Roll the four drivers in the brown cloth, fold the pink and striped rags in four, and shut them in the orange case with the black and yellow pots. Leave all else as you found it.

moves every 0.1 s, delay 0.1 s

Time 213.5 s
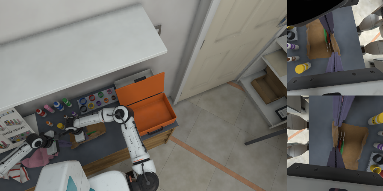C567 R408809304503600493463508593003e477716313 L384809293535594507537493407002e323726226

R499499504496500499500 L498499506495500498500
R499500505496500498500 L499500506496500499500
R498501505496500498500 L499501506496500499500
R498501505496500498500 L498501506496500499500
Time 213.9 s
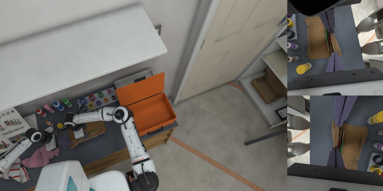C567 R407808306505599487464514592003e476719313 L383808296537593501537486408002e325727231

R498502506496500499500 L498501506496500498500
R498501505497500499500 L498502505497500499500
R499501503 L499502504498500499500
R500501502
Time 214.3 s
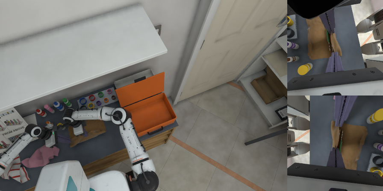C567 R406808309507598481464520591003e473722312 L382809298539592495536480409002e327728235

R500501501500500500500
R500500500
hold
hold
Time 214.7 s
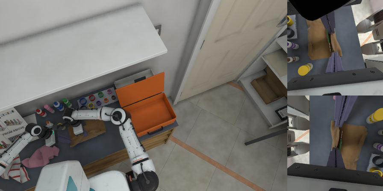C567 R406809309507598481464520591003e473722312 L382809299540592495536479409002e327729235

R500501501499500499500 L499501501499500500500
R499502503498500499500 L499502503
R498503504497500499500 L499503504498500499500
R499503505496500499500 L499504504498500499500
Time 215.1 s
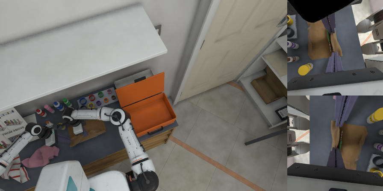C567 R406809310508598480464522591003e472723312 L382809299540592494536478409002e328729236

R499503505496500499500 L499504504498500499500
R498504504497500499500 L499505504497500499500
R498504504497500498500 L499505505
R499504504497500498500 L499505504498500500500
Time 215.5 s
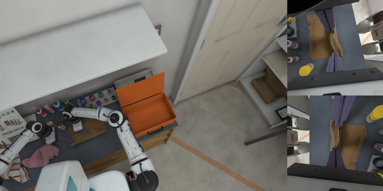C567 R405810312510596474465528589003e469726310 L381811301541591490536474410002e330731239

R499505504497500499500 L499505503498500500500
R498505504497500499500 L499505504498500499500
R498505504 L499506504
R498505503498500499500 L499506503499500500500
